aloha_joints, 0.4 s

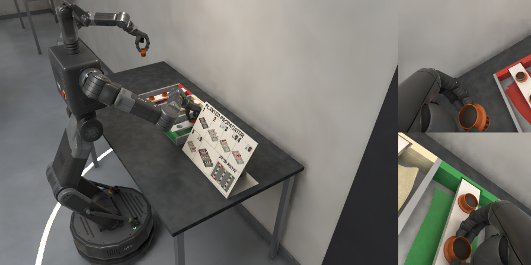R joints 54 30 -76 86 25 -68 71, 550 -135 66, 0 0 -100, 99 -14 0, 28, tips 14 24 124, 24 67 125, 7 67 124, -10 43 56, -22 42 51. L joints 121 68 -113 114 73 -69 56, 472 327 356, 0 0 -100, -99 -13 0, 30, tips 15 -23 124, 24 -67 125, 6 -68 126, -10 -43 56, -22 -42 51. Torso joints 394. Base. Camera -318 -1524 1157, 44 68 -59, 84 -54 1
[2.118, 1.194, -1.969, 1.988, 1.268, -1.202, 0.981, 0.31, 0.015, -0.023, 0.124, 0.024, -0.067, 0.125, 0.006, -0.068, 0.126, -0.010, -0.043, 0.056, -0.022, -0.042, 0.051, 0.946, 0.518, -1.319, 1.496, 0.429, -1.182, 1.243, 0.29, 0.014, 0.024, 0.124, 0.024, 0.067, 0.125, 0.007, 0.067, 0.124, -0.010, 0.043, 0.056, -0.022, 0.042, 0.051, 0.394, 0.000, 0.000, 0.000]

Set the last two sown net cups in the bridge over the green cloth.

[2.117, 1.192, -1.970, 1.986, 1.269, -1.201, 0.980, 0.16, 0.014, -0.031, 0.122, 0.023, -0.065, 0.125, 0.006, -0.061, 0.123, -0.011, -0.042, 0.057, -0.021, -0.042, 0.051, 0.944, 0.518, -1.320, 1.492, 0.430, -1.179, 1.243, 0.26, 0.014, 0.025, 0.124, 0.024, 0.067, 0.125, 0.007, 0.067, 0.124, -0.010, 0.042, 0.057, -0.021, 0.042, 0.051, 0.394, 0.000, 0.000, 0.000]
